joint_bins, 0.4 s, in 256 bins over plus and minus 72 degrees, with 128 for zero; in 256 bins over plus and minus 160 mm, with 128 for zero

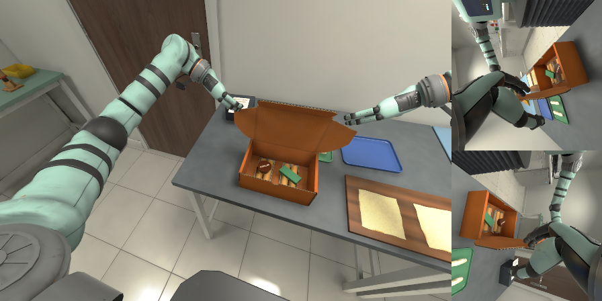R joints 71 50 -37 69 147 -97 -84, 599 -156 1046, 48 43 -77, -64 76 3, 51, tips 13 8 104, 17 71 106, 3 71 105. L joints 65 47 -25 67 147 -108 -90, 596 182 1031, 49 -51 -70, 72 69 0, 51, tips 13 -7 104, 18 -71 106, 4 -71 105. Torso joints 238. Base. Head 20 42. Camera 141 29 1360, 60 25 -76, 34 -94 -5

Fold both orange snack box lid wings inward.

124 129 130 127 133 126 113 160 128 128 128 128 128 128 128 128 128 128 128 128 128 128 128 128 162 128 128 128 128 128 128 128 128 128 128 128 128 128 128 128
